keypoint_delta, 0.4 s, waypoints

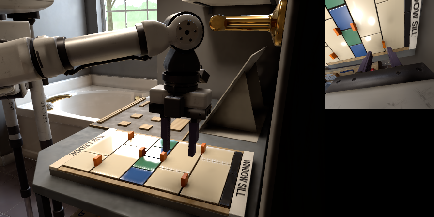R 33 230 468, 0 100 0, 92 0 -39, 44. Base. Camera 339, 0 30 95, 100 0 0

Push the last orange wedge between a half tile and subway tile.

R445448545487500506514501495 B500500500
